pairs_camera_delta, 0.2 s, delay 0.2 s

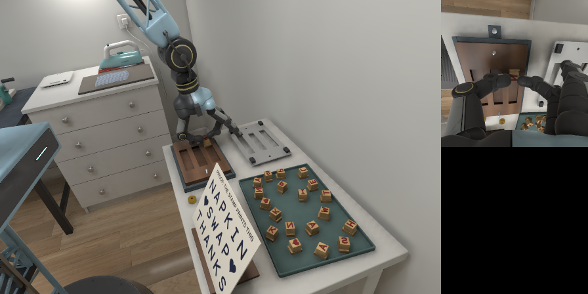R -46 -25 846, 23 76 60, 92 -37 12, 10, tips 0 -18 158, 30 99 175, 0 15 160, -30 99 175. Base. Camera 502, -12 -82 -57

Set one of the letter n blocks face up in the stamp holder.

position x=+4 y=+4 z=+6 rotation rx=-2.0 ry=-3.5 rz=+5.4 grip=-10 thumb thumb_x=+0 thumb_y=+8 thumb_z=-4 index index_x=+0 index_y=+0 index_z=+0 middle middle_x=+0 middle_y=-11 middle_z=-5 ring ring_x=+0 ring_y=+0 ring_z=+0 | base forward=+0 left=+0 turn_left=+0.0
